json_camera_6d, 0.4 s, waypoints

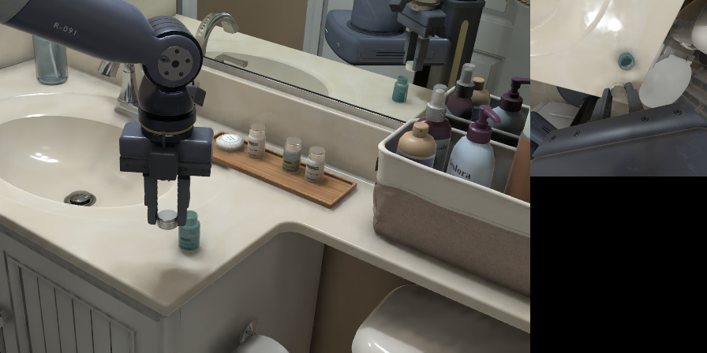R -128 49 902, -7 86 50, 100 6 3, 27. Camera 578, 7 -86 -50
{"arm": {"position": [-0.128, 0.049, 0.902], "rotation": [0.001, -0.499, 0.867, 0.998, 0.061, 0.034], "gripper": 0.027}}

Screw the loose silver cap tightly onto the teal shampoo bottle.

{"arm": {"position": [-0.127, 0.035, 0.895], "rotation": [-0.643, -0.408, 0.648, 0.765, -0.307, 0.566], "gripper": 0.001}}
